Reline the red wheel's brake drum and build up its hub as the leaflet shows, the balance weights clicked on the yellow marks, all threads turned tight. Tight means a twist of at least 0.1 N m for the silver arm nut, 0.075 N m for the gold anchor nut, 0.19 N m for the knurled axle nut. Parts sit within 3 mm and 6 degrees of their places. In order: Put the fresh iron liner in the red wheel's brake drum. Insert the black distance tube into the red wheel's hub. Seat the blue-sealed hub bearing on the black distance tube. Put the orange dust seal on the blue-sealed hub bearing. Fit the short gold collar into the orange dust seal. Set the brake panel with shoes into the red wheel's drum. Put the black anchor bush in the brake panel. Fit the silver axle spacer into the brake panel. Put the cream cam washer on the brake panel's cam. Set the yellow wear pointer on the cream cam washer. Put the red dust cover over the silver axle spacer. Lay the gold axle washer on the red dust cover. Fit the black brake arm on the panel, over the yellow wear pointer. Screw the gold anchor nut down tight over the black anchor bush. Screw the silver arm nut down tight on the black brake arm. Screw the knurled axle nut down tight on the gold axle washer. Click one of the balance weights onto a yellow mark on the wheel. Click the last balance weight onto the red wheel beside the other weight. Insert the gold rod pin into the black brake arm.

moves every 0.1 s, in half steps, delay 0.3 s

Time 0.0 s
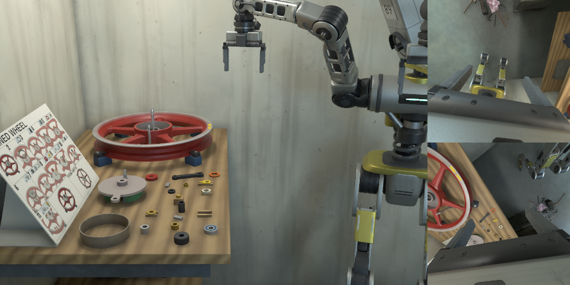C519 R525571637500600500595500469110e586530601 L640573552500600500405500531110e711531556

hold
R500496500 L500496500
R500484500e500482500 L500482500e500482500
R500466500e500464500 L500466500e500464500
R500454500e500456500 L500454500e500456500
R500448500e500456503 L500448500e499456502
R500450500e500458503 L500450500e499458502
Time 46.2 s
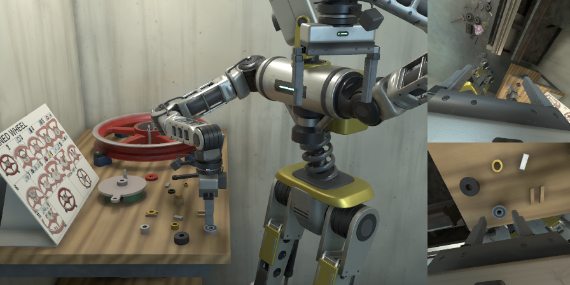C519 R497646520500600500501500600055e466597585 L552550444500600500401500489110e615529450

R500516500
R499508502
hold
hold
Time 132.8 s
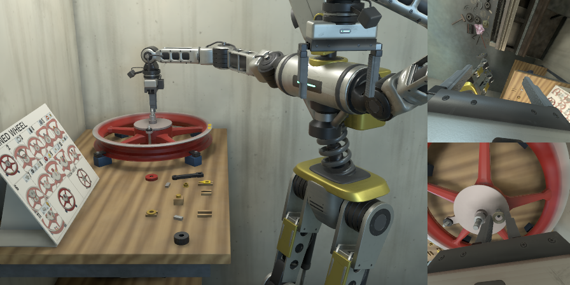C519 R440619696500600500501500600027e510564678 L556550454500600500400500497110e620528455

R500504500
R500508500
R500510500
R500510500
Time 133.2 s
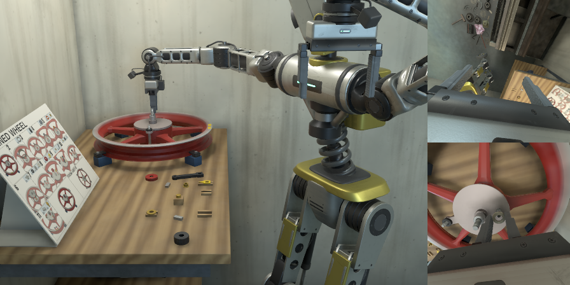C519 R440620696500600500501500600027e510564678 L556550454500600500400500497110e620528455

R500510500
R500510500
R500510500
R500510500
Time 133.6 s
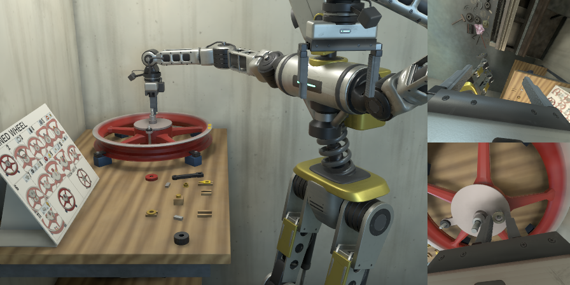C519 R440623696500600500501500600027e510564678 L556550454500600500400500497110e620528455

R500510500
R500510500
R500510500
R500510500
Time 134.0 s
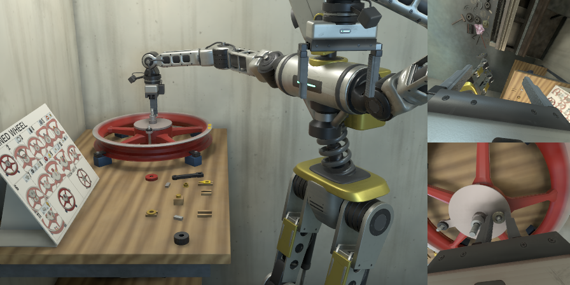C519 R440625696500600500501500600027e510564678 L556550454500600500400500497110e620528455

R500510500
R500508500
R500508500
R500510500
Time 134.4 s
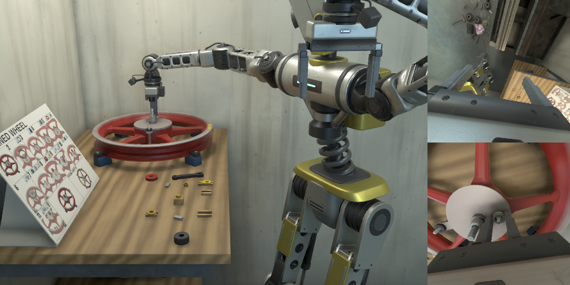C519 R440627696500600500501500600027e510565678 L556550454500600500400500497110e620528455

R500510500
R500500500500500500500
hold
hold
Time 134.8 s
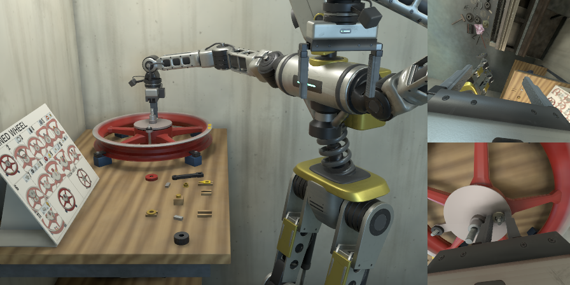C519 R440628696499600500501500600027e510565678 L556550454500600500400500497110e620528455

R500502500
hold
hold
R500502500
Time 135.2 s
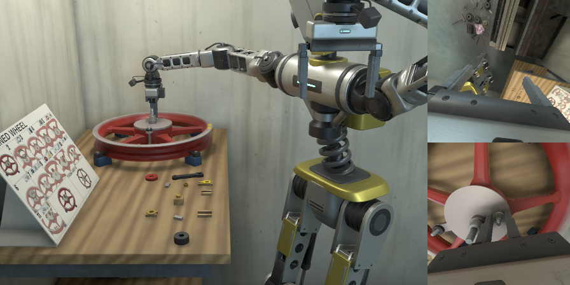C519 R440628696499600500501500600027e510565678 L556550454500600500400500497110e620529455

R501504498
hold
R500502500500498497500
hold
R498502499500500500500
hold
